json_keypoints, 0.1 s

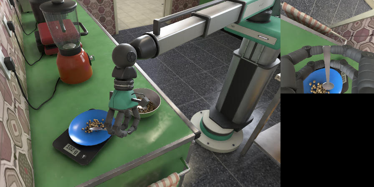R 1075 221 102, 29 36 -88, 87 28 41, 9, tips 18 -13 130, 18 12 129, -18 12 136, -18 -12 136. Camera 1241 569 598, -42 -63 -65, -83 56 0
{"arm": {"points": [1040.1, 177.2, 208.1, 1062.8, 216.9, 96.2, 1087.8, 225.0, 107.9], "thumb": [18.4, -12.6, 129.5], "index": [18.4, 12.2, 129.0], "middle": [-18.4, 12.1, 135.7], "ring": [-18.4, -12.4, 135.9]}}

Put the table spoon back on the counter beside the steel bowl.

{"arm": {"points": [1035.6, 198.9, 201.4, 1058.8, 224.4, 86.0, 1076.2, 231.6, 92.8], "thumb": [18.4, -8.1, 127.0], "index": [18.4, 5.0, 125.3], "middle": [-18.4, 1.8, 130.8], "ring": [-18.4, -1.9, 130.9]}}
